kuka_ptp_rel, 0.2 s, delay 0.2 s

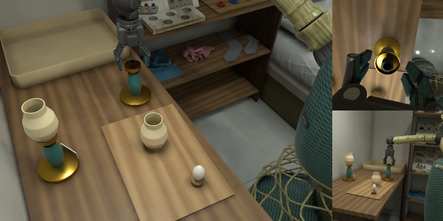R joints 129 32 57 91 -58 -81 118, 790 -145 969, 0 0 -100, -95 -31 0, 80. Torso joints 437. Base. Camera 611 720 1597, 5 -71 -70, -100 -7 0

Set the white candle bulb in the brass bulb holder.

PTP_REL {A1 -0.36, A2 -1.43, A3 3.13, A4 2.12, A5 0.38, A6 -0.72, A7 -9.52}
GRIP(60.0)
